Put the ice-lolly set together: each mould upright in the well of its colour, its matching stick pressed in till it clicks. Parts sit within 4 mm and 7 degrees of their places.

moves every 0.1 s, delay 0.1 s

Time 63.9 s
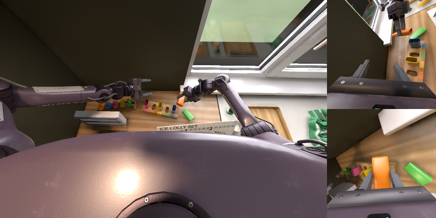C566 R529681346445583510578556472045e587610269 L482655354569554549506562422068e389567284 E500566

R468484512496515510500
R468485511496515510500
R469485511495515511500
R470485511495515511500
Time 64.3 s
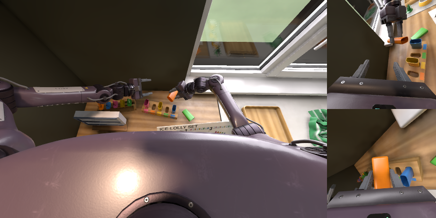C566 R514675352435574518560564453045e580613268 L482655354569553549507563422068e389568284 E500566

R471486512495515510500 L500500499
R472487512495515510500
R473488511495514510500
R476488511494514510500e483503499
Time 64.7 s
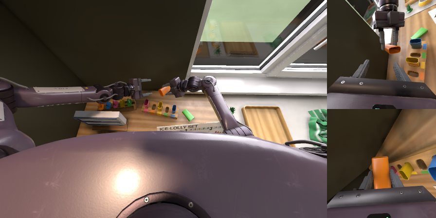C566 R502669358430565528537567436045e572616266 L482655354569553549507562422068e389568284 E500566

R480490510494515510500e485503498
R484492507494514509500e485504495
R490494504495511507500
R495496502497507505500
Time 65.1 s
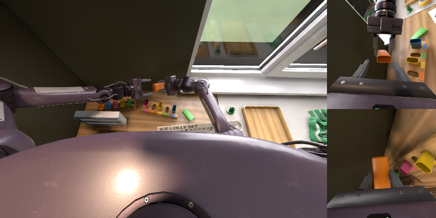C566 R493665362428559537513564424045e565618264 L482655354569553549507562422068e389568284 E500566

R499498500499504503500
hold
R501499499500500500500
hold
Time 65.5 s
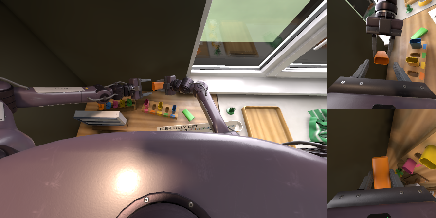C566 R492665363428557539507563422045e563619262 L482655354569553549507562422068e389568284 E500566

hold
R501499499
L502499499
R502499499
L502499499
hold
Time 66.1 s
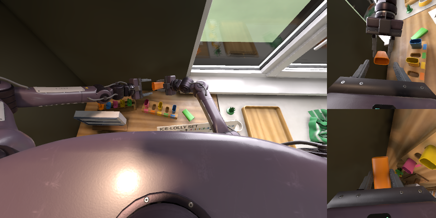C566 R492665363428557539507563422045e563619262 L483655354569553549507563422068e390568284 E500566

hold
R501499499
L504502501
L509506504
L513509508500500499500
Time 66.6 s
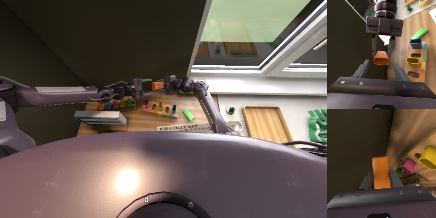C566 R493665363428557539507563422045e563619263 L484656355569553549507563422068e390568285 E500566

L515510509
L514509508500500500460
L511506506500500500460
L507504503500500500460
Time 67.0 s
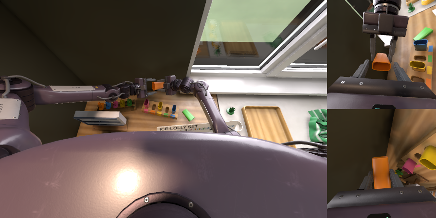C566 R492665363428557539507563422045e563619262 L489660359570553549508562422068e396572288 E500566

hold
L502499499
R501499499 L501499499500500500460
L501499499500500500460
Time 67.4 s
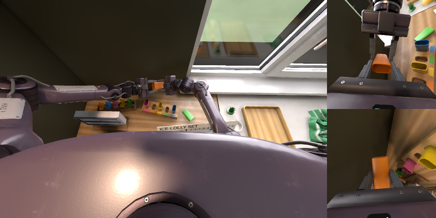C566 R493665363428557539507563422045e563619262 L491661360570553549508562422049e397574290 E500566

L501499499500500500490
L501499499500500500490
L501499498500500500490
hold
hold
R500499499500500500519
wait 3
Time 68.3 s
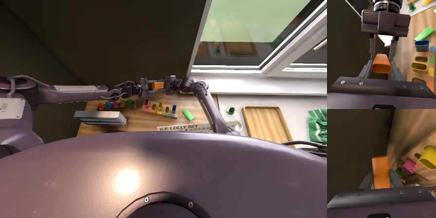C566 R493665363428557539507562422045e563619263 L491661360569553549508562422049e397574290 E500566

hold
hold
hold
L500499500
R505496497
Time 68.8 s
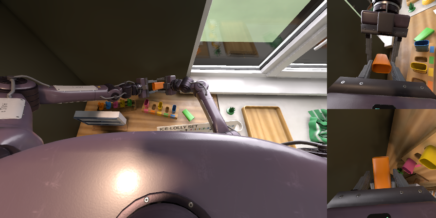C566 R492665363428557539507562422064e563619263 L491661359570553549508562422049e397574290 E500566

R513490493
R522485487501497499500 L501500498500499502500
R530481480503493498500 L500501497500499505500
R533483477505488497500 L500503496499498510500
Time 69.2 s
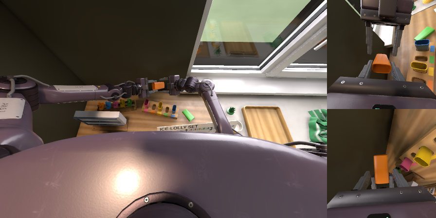C566 R499660359427557537511563423064e567619260 L491661359568554549507562422049e398574290 E500566

R532490476506485496500 L499507493498497514500e506490510
R530495478507484495500 L498511491496496516500
R527498479507484494500 L497512490495496517500
R524499481507484494500e532486507 L497513487494496517500
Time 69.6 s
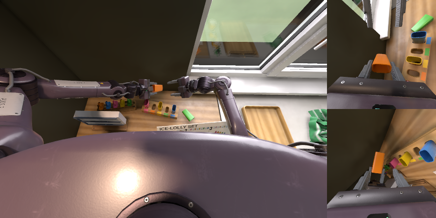C566 R512656350424560527531569434064e577618258 L489665357553569550498559419049e399570293 E500566

R523500482508484493500e538481509 L495514486492497516500
R523501482508484493500e533482507 L496515485490497515500
R521502484508485492500e528482507 L496515486489497515500
R519503486508486492500e524483507 L495514486489498514500
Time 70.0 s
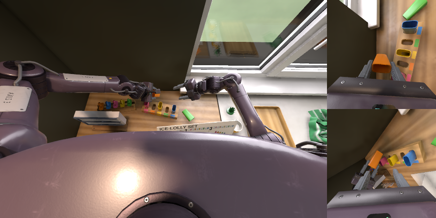C566 R522657342426565517552571452064e592612259 L487672351532585542489547412049e405569298 E500566

R517502487508486492500 L495513486488499513500
R516502487508486491500e516487505 L495513486486500512500
R515502488509486490500e518484506 L495512487485500511500
R515502489509486490500e515485506 L495510488485501510500
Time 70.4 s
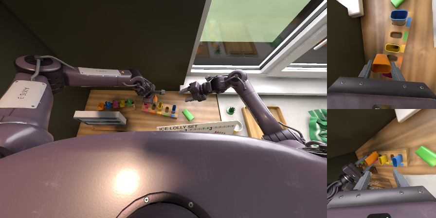C566 R530658337432573510569568474064e601605260 L485678345514596524483527405049e415569303 E500566

R514503490508487490500 L496508489485502510500
R513503491508487490500 L497506491487502508500
R511502492508487489500e510487507 L498503493490502505500
R511502492508487489500e511485509 L498501496494501503500
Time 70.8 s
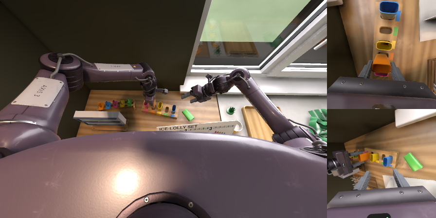C566 R536660333442581507582558498064e606600261 L484682342502600504479504402049e427571307 E500566

R510501493508488489500e507489507
R509501494507488489500
R509501494507488488500
R509502495508488488500
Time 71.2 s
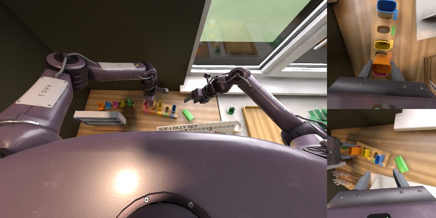C566 R541660331455589507588542520064e611594263 L484682341500600500478500402049e431571308 E500566

R508502496507488488500
R507501496507488488500e501493509 L499499499
R506500497507488488500e503489511
R506500497506488488500e500492511
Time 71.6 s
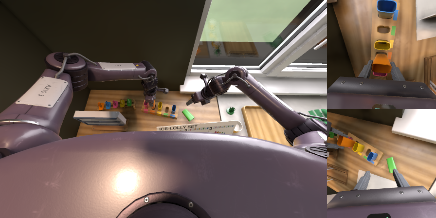C566 R545662329473595512588520543064e613590266 L484682341500600500478500402049e431571308 E500566

R505499498506488488500
R503499498505490489500
R501499499504493492500e497498509
R501500499503495495500
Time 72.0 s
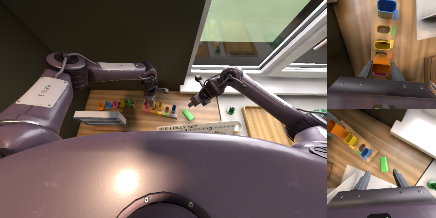C566 R547662329485598515583504556064e612590268 L484682341500600500478500402049e431571308 E500566

hold
R499499499500500499500
hold
hold
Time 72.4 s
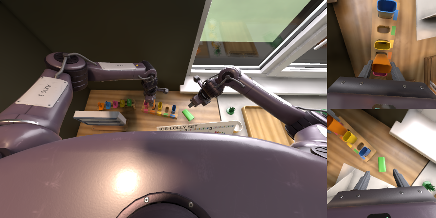C566 R547662329488598517581500558064e612589269 L484682341500600500478500402049e431571308 E500566

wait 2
R498500498 L498499499
hold
L498499499
hold
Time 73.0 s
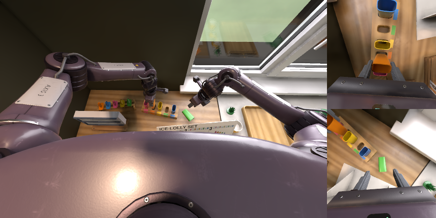C566 R547662329488598517582500558064e612589269 L483682341500600500478500402049e430571308 E500566

hold
L499504499499500499500
L500507499
L500507499
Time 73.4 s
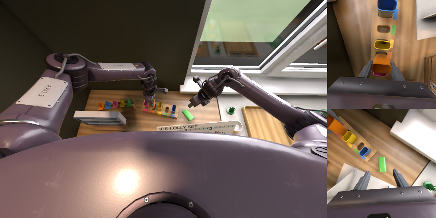C566 R547662329488598517582500558064e612589269 L483683341501600499478499402049e431571308 E500566

L499506498
L498507498
L499507499
L499510499
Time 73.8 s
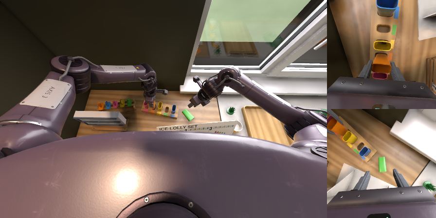C566 R547662329488598517582500558064e612589269 L483686341501600499478499402049e432573307 E500566

L499513499
L500514498
L500513499
L499510499
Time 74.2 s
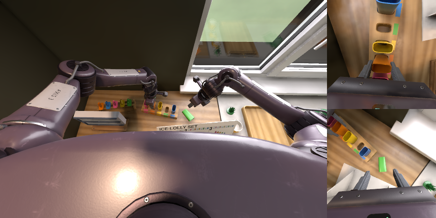C566 R547662329488598517582500558064e612589269 L483692341501600499478499402049e434577306 E500566

L499505499
hold
L498500499
hold
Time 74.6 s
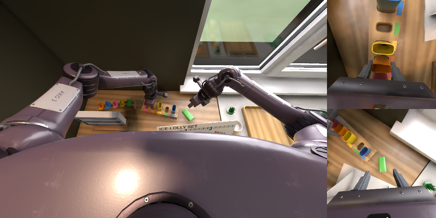C566 R547662329488598517582500558064e612589270 L483694341501600499478500402049e436578306 E500566

hold
R498497500499500502503e501496504 L499500499500500500519
R498498500498499503500e502493506 L499499499
R498517503495498504500
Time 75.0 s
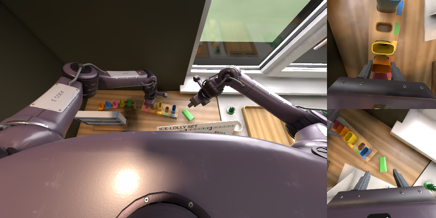C566 R547661329486598516581503558064e612588270 L483694341501600499478500402049e436578306 E500566

R496539505493498503500e486509510 L499498499
R497549502493498499500 L499489499
R498550500494499495500 L499477499
R500551496494500491500 L499464499
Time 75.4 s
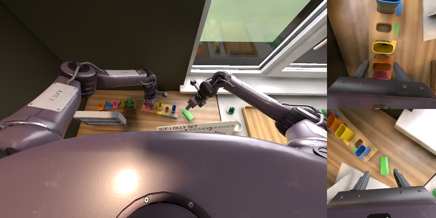C566 R546679331484599505580510560067e607591273 L483691341501600499478500402068e435577306 E500566

R501547494495501489500 L499454498e486473507
R501536494496501489500 L499449498500500501500
R502524495497501492500 L499451498
R501512497499500495500 L500461498
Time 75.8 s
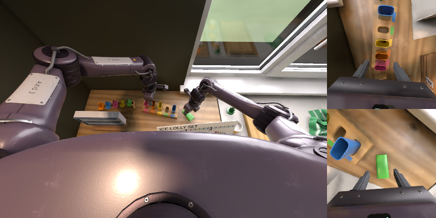C566 R547697329499600497581502558067e595598279 L483671341500600500478500402068e428566308 E500566

L500473499499500499500
L500486499
hold
hold
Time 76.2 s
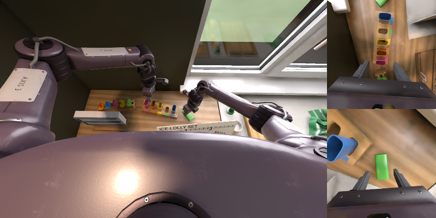C566 R547699329502600497581500559067e592599280 L483662341501600499478500402068e424560309 E500566

hold
R500499499
hold
R500499499
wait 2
R500508499500501500500
R500518499
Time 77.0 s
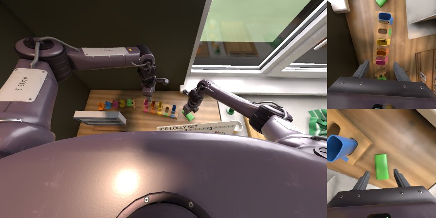C566 R547700329502600497581500558067e592599280 L483662341501600499478499402068e424560309 E500566

R500523498
R500522499500500500460
R500518499500500500460
R500513499501500500460
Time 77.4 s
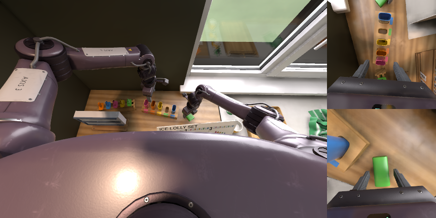C566 R547710329502600496582501558067e588602280 L483662341501600499478499402068e424560309 E500566

R499506499501500500460
R500501499500500500460
R500500499500500500490
R500500499500500500490
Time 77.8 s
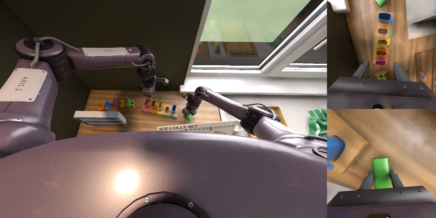C566 R547712329502600496582501558045e586603281 L483662341501600499478499402068e424560309 E500566

R500500499500500500490
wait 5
R500491499500502501500 L500494499501501498500
R499482499499504502500 L501489499503501496500
R497478500498508505500 L504490500505502491500
R494479502497512508500 L507495500506503487500
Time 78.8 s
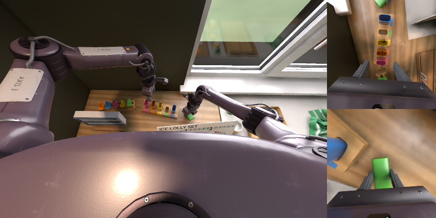C566 R547708329500600496583502555045e588602280 L484660341504600501477502403068e421559308 E500566

R493482504496515510500 L509498501507503485500
R492483506495515510500 L511499501508503484500
R491484508495515510500 L513499501509502483500e475507485
R490484509496515511500 L515499502510501483500
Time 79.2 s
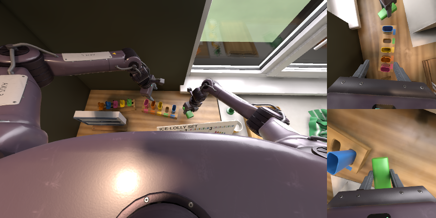C566 R545701331485599492592517537045e591601279 L488658342525596510475517405068e410562303 E500566

R491485509496515511500 L517499502510500484500
R491485510496515511500 L519499502510499485500
R489486511496515511500 L521499503511498486500
R489486511496515510500e497497505 L522499505512496486500
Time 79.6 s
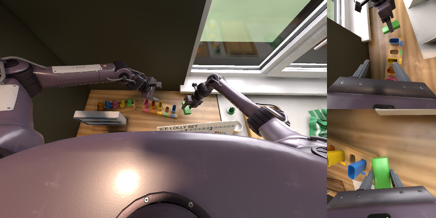C566 R540694336467594491593534513045e591601279 L496658343547585524481536409068e402566296 E500566

R489486512496515510500 L524499506513495487500
R490486512496515511500 L525499507513493489500
R490486511496514511500 L524500508514492493500
R490486512496514511500 L522500508514491495500
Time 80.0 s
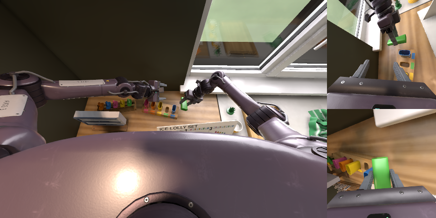C566 R536688341451587494587548490045e591601279 L506658347559569542496555416068e401575292 E500566

R489486513496515511500 L517502507511493497500
R489486512496515511500 L511503506508495499500
R489486512496514511500 L505501504505497500500
R489486512495514511500
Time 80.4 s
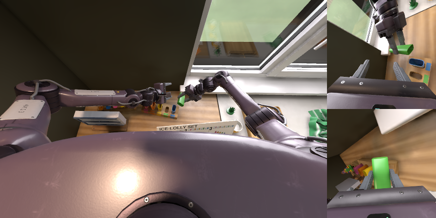C566 R531682347437578501573560468045e589602278 L513659350557558558507567426068e407583292 E500566

R489486512495514511500
R490487512496515512500
R491488512496515512500
R491487511495514511500
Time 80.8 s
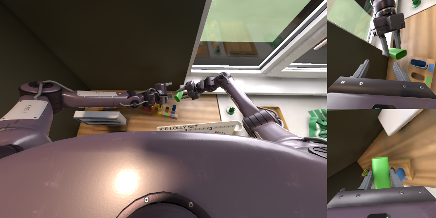C566 R527677353426566511553568449045e588605276 L513659351556557560507569428068e408583292 E500566

R491488510495514511500
R492488510495514511500
R493489509495514511500
R495491507496513510500
